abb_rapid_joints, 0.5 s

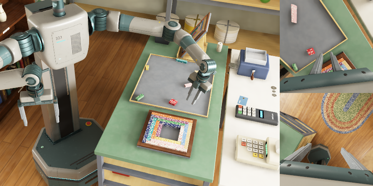R joints 101 65 -85 120 -78 101 -97, 491 -361 271, -1 0 -100, -47 -88 0, 128. L joints 86 47 -93 61 -81 91 109, 679 454 100, -16 -12 -98, 98 9 -17, 29. Torso joints 725. Base. Camera 1557 -725 1341, -57 51 -64, 64 77 4
T_ROB_R: MoveAbsJ [100.9,65.2,-84.8,119.5,-78.4,100.8,-96.5], vmax, fine, tool0;
T_ROB_R: g_MoveTo 128.0;
T_ROB_L: MoveAbsJ [85.7,47.3,-92.7,60.9,-81.0,90.8,108.8], vmax, fine, tool0;
T_ROB_L: g_MoveTo 29.5;
Set_torso [724.5];
Set_base [0.0,0.0,0.0];

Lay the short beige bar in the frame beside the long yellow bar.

T_ROB_R: MoveAbsJ [100.9,65.1,-84.8,119.5,-78.4,100.9,-96.5], vmax, fine, tool0;
T_ROB_L: MoveAbsJ [84.9,59.5,-91.7,61.7,-84.9,88.7,78.5], vmax, fine, tool0;
